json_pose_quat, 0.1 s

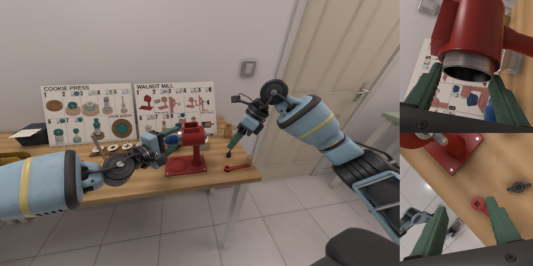R 529 -274 133, 14 42 -89, 70 -68 -21, 48. L 608 -83 149, 56 -82 -8, -12 1 -99, 58. Base. Camera 204 -29 434, 78 -28 -55, -34 -94 0
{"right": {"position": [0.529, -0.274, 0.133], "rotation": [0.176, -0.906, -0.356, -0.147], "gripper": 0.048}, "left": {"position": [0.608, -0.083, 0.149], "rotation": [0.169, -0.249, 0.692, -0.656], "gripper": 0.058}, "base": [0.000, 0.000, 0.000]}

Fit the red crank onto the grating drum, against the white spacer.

{"right": {"position": [0.522, -0.273, 0.117], "rotation": [0.133, -0.823, -0.537, -0.130]}, "left": {"position": [0.607, -0.087, 0.149], "rotation": [0.166, -0.247, 0.692, -0.658], "gripper": 0.048}}
